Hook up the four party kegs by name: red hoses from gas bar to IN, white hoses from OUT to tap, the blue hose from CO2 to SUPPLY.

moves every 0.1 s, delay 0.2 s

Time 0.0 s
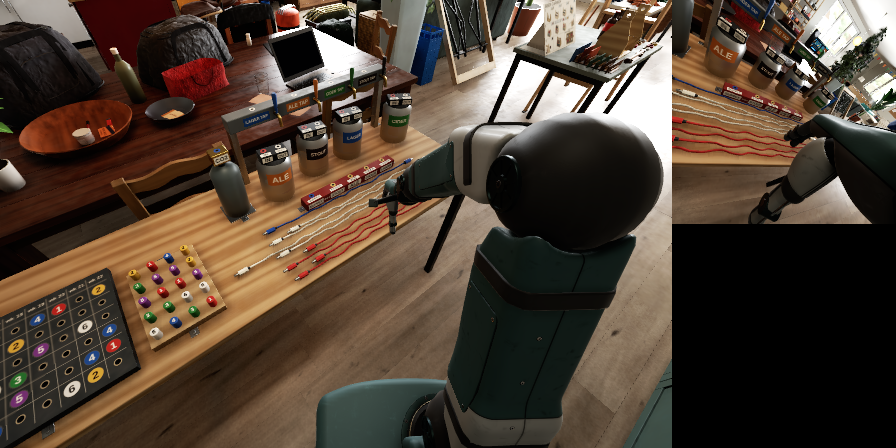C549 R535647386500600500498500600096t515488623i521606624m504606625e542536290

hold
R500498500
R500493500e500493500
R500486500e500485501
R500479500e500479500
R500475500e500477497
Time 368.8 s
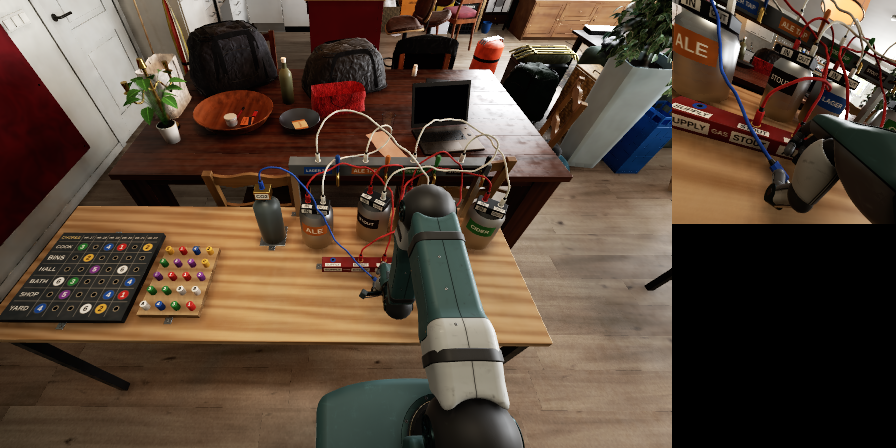C549 R534729383475591532532477592014t517526606i517568608m506544574e541600343

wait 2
R501508503498500499500t500502500i500498500
R503515506497499498500t500505499i501496499m500500498
R503517505t500501500i500499500m500500501
R501514502i500501500m500500501
R500508500
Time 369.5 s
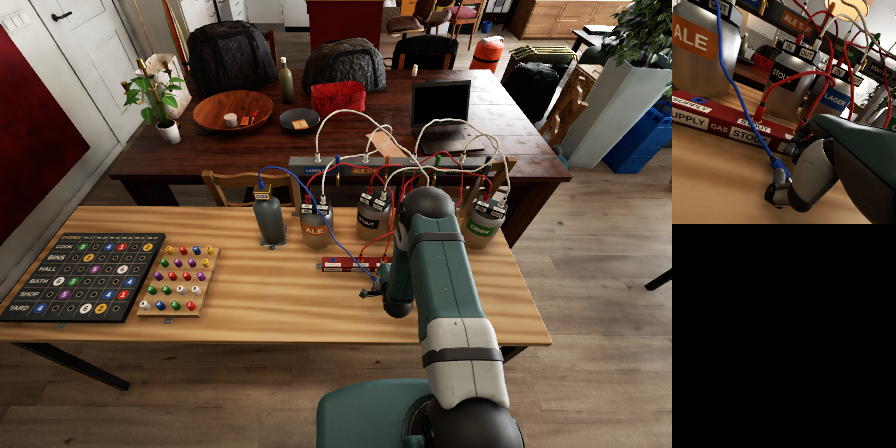C549 R535733384476593529531479593010t517529606i518565607m506544573e542604344

R500503500
hold
hold
Rt500505500i500496500
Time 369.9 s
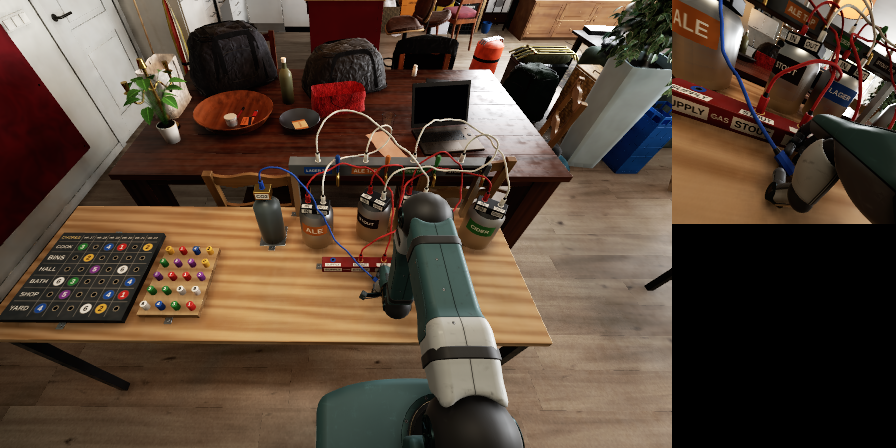C549 R535736384476593529531479593012t517528606i518566607m506544574e542606344

R500500500
Ri500495500
Ri500495500
Ri500498500
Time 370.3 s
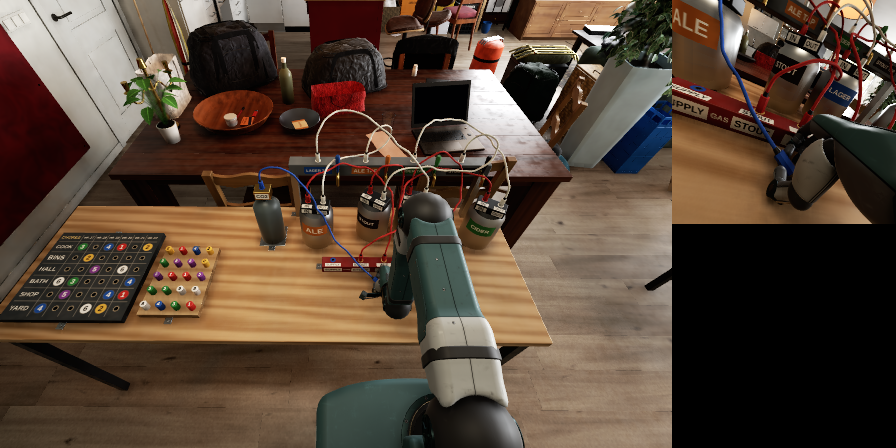C549 R535736384476593529531479593006t517532606i518563608m506544574e542606344

Rt501506496i502492496m500500498
Rt502516491i503484490m500500497
Rt503523486i505479485m500500497
Rt503521487m500500497
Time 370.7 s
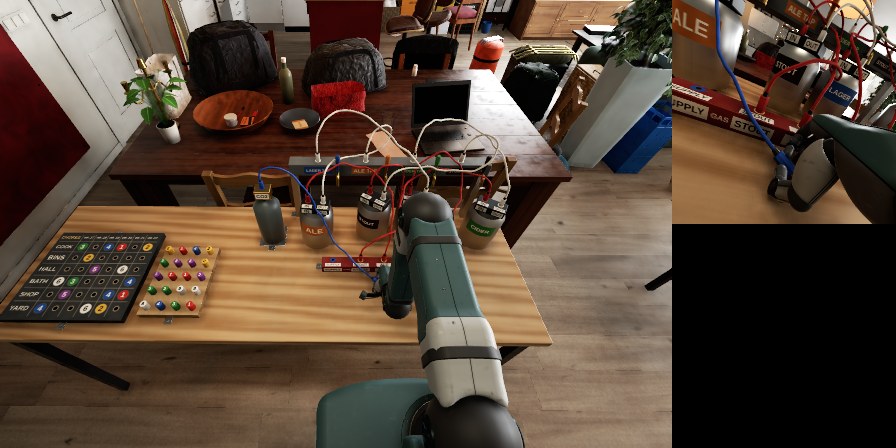C549 R535736384476593529531479593003t517534605i520559607m506544573e542606344

R500495500t505523487i502479486m500500497
R500490500m500500497
R500487500m500500497
R500488500m500500497
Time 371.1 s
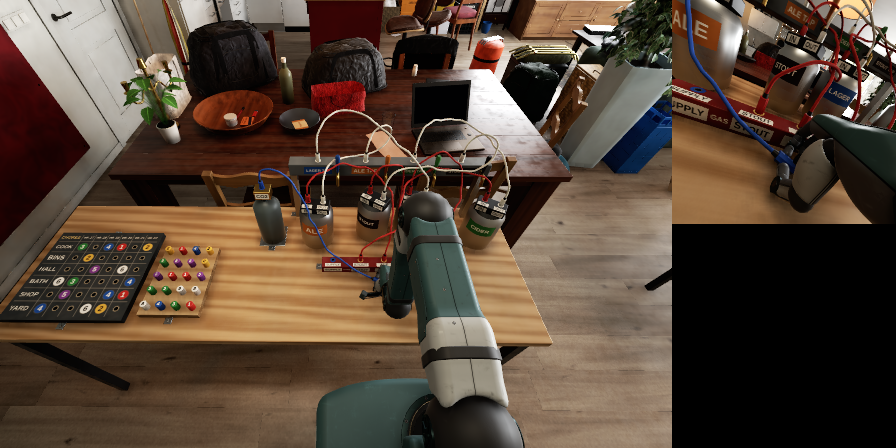C549 R535734384476593529531479593001t517536605i519559607m507544569e542604344

R500492500
R500496500i505478484m500500497
hold
hold
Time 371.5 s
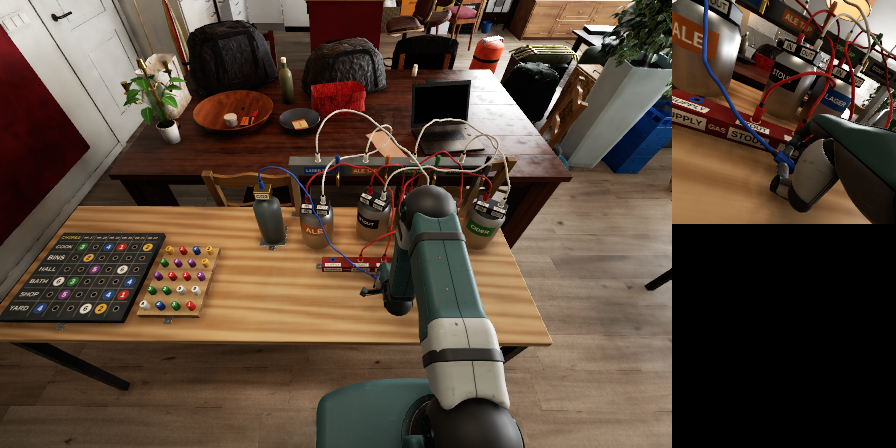C549 R535731384476593529531479593001t517536605i518559607m507544565e542601343

Rm500501498
hold
hold
R500495500501501502500
R500488499503503504500
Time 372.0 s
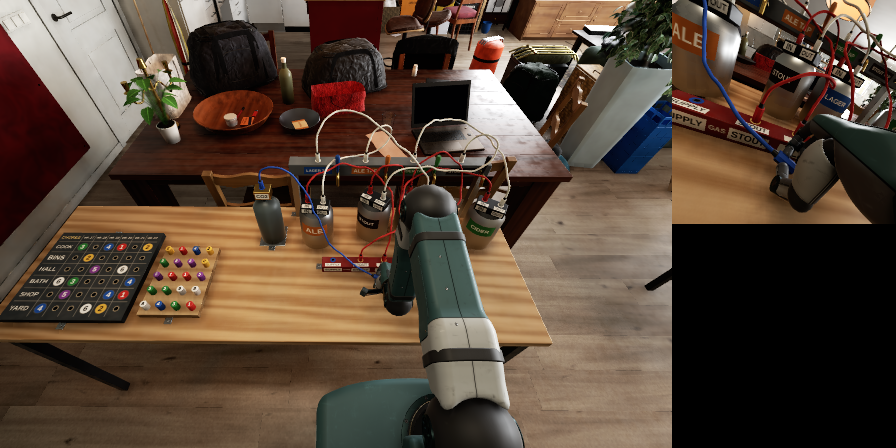C549 R535731384476593529531479593001t517536605i518559607m507545563e542601343

R495479497505505508500
R489473495507506512500
R480473492509505515500
R472476489509503516500
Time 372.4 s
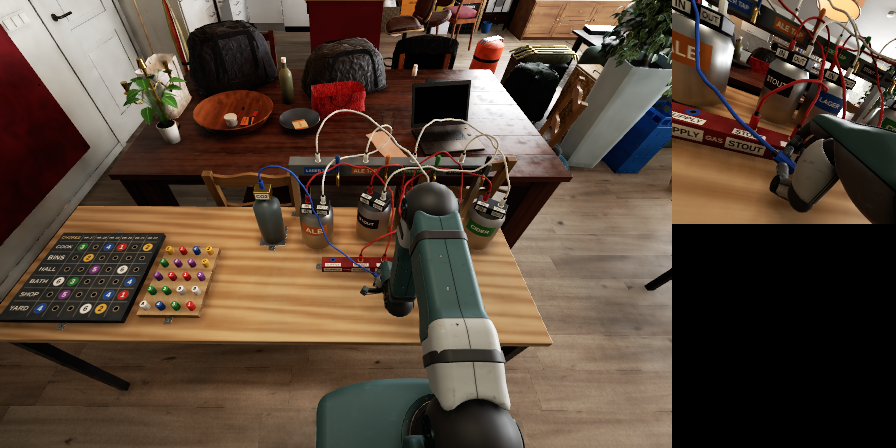C549 R533724384470589535538477590001t517536605i518559607m507545563e541596343

R466479488509501517500
R463482489509500518500
R463487493508500519500
R466490500507499519500
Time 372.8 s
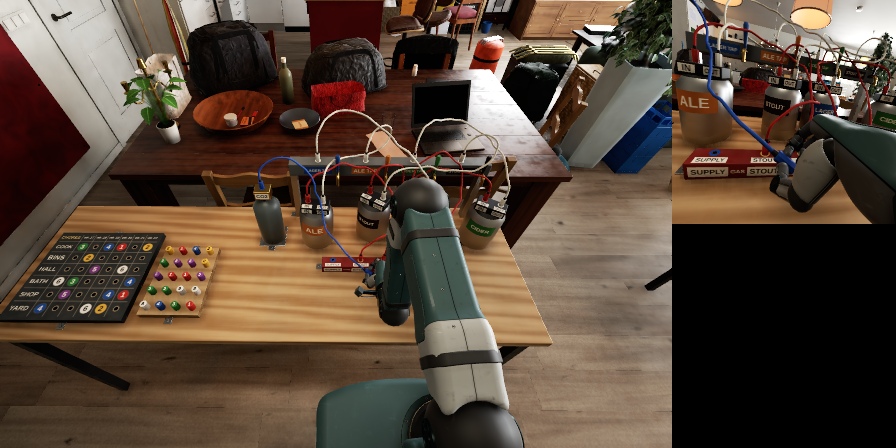C549 R521714380453575547547476585001t517536605i518559607m507545563e532596342

R469495509507500518500
R472498516507500518500
R475502524506501519500
R478504531505501519500
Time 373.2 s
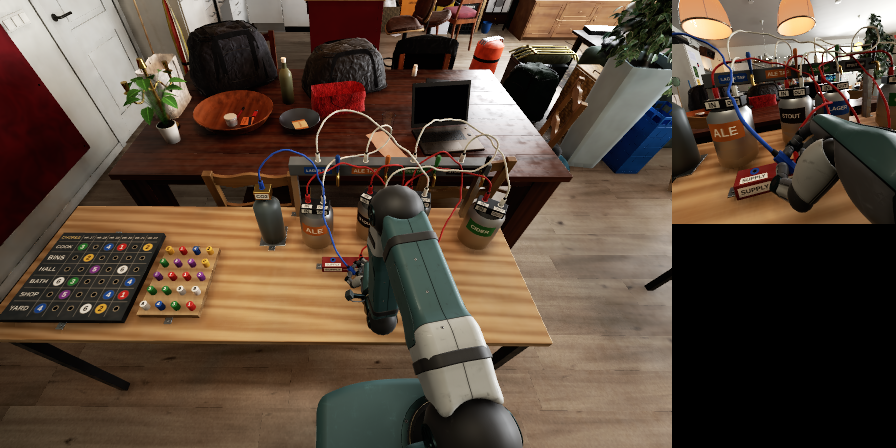C549 R506709382434552554553481583001t517536605i518559607m507545563e524602342

R480507535505502519500
R482509537505501518500
R485512534504501517500
R488514528503501514500
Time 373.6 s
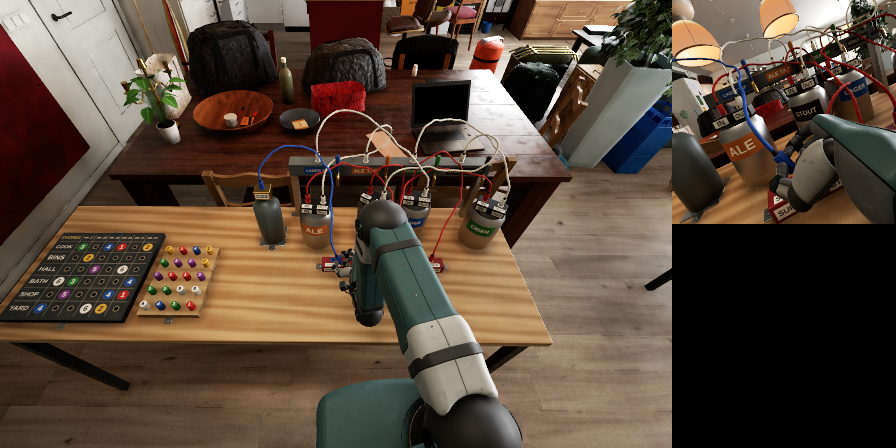C549 R497711394425531558558490581001t517536605i518559607m507545563e520614342

R494516517502500508500
R499515507501500503500
R501509502
R501504501
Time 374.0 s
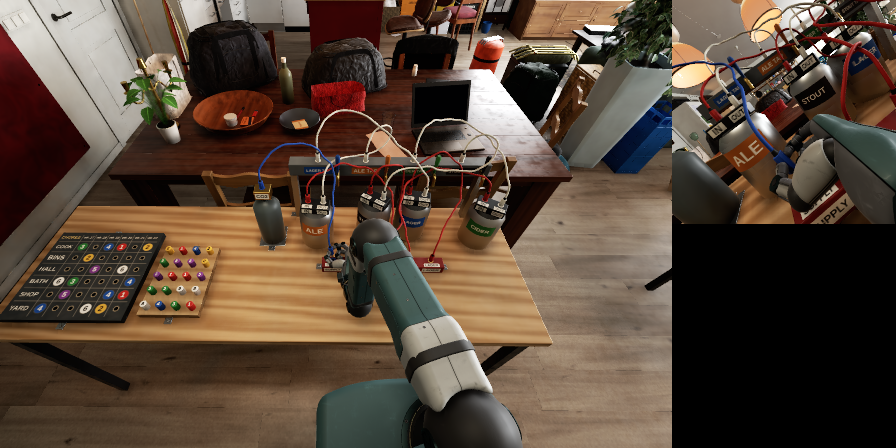C549 R492716404421516560560496580001t517536605i518559607m507545563e519625341

hold
hold
hold
hold
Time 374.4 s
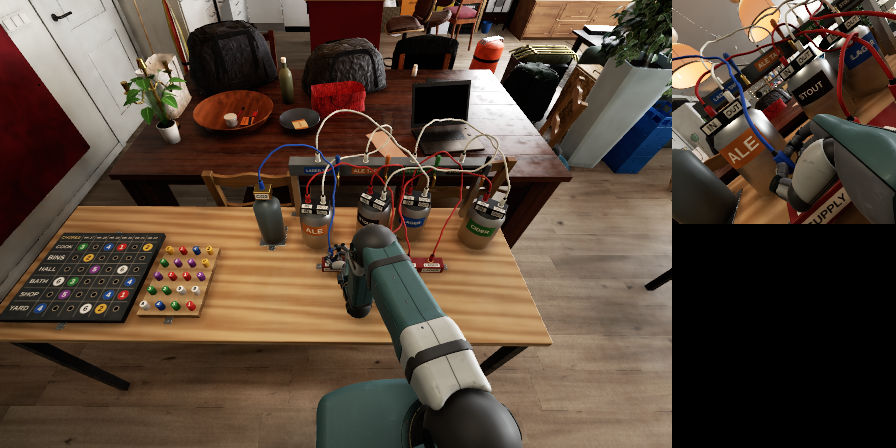C549 R493718405421515560560497580001t517536605i518559607m507545563e519626341

R501503501
R501507502500500500500
R501510501
R501510500
R501506500
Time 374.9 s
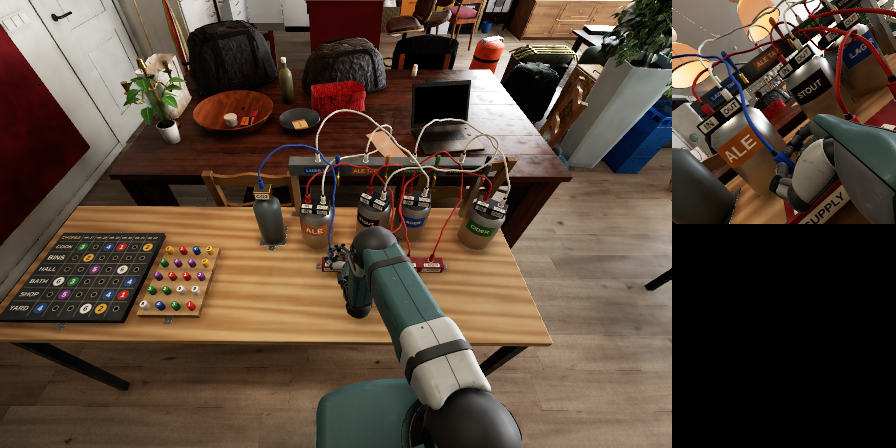C549 R493720405421515560560497580001t517535605i518559607m507545563e520628341

R501503499
R502501498501500500500
R503500497
R503500496501500499500
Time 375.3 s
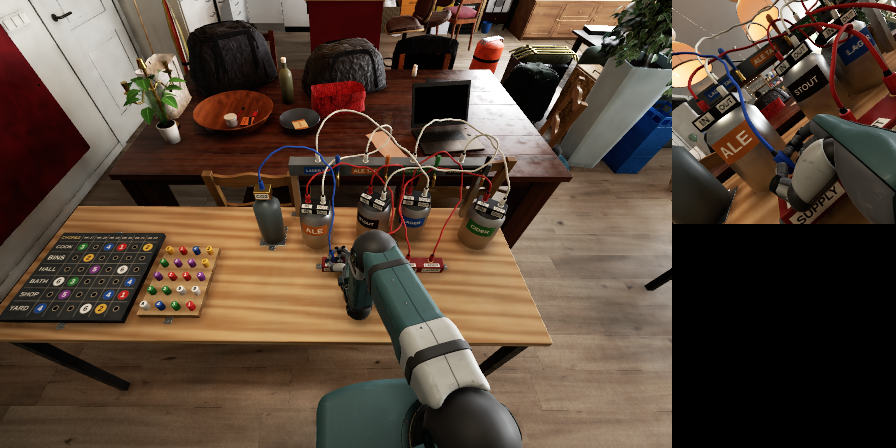C549 R493722405421515560560496580001t517535605i518559607m507545563e520630341

R503501495502500499500
R503505496
R502509496
R501509497499500500500
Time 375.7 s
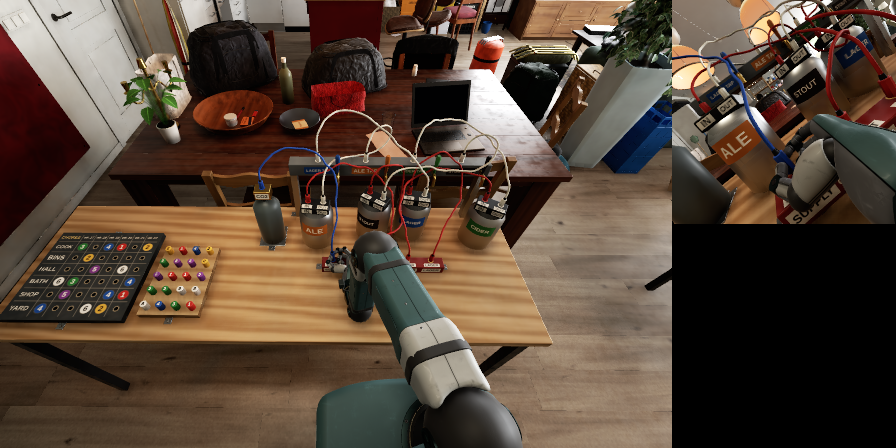C549 R494722404422514561560494579002t518535606i518559607m507545563e520631341

R501507497
hold
hold
hold
